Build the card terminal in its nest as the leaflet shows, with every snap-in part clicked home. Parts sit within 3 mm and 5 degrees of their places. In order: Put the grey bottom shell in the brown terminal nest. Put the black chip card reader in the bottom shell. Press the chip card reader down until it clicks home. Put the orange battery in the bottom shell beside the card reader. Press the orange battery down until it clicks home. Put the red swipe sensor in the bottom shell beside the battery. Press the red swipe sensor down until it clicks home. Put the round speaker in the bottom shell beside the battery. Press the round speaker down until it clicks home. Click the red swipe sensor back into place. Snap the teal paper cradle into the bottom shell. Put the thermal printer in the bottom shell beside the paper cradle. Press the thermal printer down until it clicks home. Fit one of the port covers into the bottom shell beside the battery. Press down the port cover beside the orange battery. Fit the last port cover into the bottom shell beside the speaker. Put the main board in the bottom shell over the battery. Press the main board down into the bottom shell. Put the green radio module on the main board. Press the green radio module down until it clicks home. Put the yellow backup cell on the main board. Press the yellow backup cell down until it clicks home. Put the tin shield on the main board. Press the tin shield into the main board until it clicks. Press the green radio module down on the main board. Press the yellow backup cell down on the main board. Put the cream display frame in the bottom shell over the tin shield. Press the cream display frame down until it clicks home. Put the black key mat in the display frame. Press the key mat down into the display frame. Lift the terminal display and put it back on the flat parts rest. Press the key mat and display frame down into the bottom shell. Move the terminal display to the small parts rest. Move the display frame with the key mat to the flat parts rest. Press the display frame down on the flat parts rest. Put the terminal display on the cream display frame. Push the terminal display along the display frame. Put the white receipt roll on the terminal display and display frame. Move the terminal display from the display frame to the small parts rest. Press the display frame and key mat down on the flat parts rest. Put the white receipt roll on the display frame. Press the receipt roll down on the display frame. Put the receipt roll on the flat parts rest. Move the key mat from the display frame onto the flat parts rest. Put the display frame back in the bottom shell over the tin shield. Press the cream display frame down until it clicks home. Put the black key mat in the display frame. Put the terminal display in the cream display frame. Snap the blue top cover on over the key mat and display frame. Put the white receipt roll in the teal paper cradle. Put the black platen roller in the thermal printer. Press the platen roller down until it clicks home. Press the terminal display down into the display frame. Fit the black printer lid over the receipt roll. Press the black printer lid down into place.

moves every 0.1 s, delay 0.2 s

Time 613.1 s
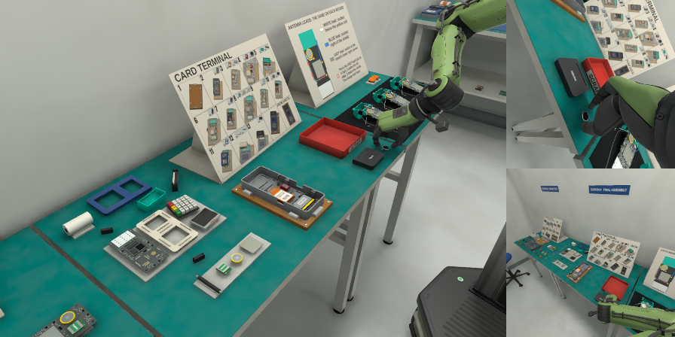C535 R598651497507594532402501518017t515524624i515570626m506544574r490540566e646575543

R500503500
R500504499e500505500
R500504500
R500503500
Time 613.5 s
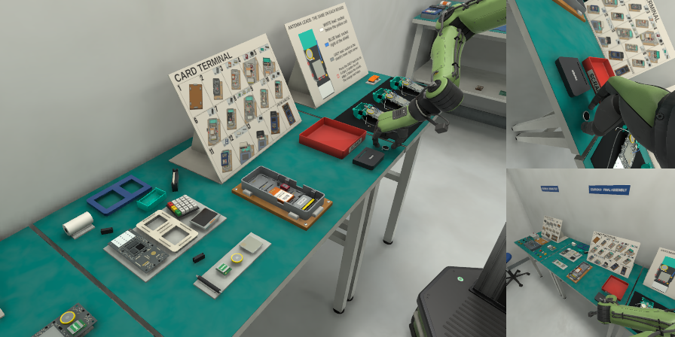C535 R598652497507594532402501519017t515524624i515570626m506544574r490540566e646576543

R500500500
hold
hold
hold
